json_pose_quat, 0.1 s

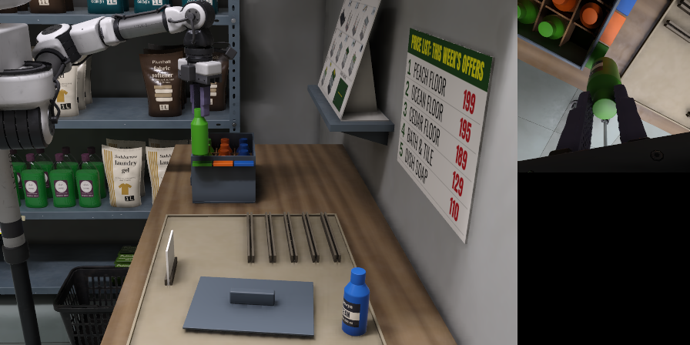R 564 275 261, 0 0 -100, 68 -73 0, 23. Base. Camera 668 -1062 587, 3 94 -34, 100 -3 1
{"arm": {"position": [0.564, 0.275, 0.261], "rotation": [0.001, 0.930, 0.367, -0.002], "gripper": 0.023}, "base": [0.000, 0.000, 0.000]}

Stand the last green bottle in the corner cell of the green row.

{"arm": {"position": [0.567, 0.318, 0.259], "rotation": [0.002, 0.926, 0.378, -0.001], "gripper": 0.000}}
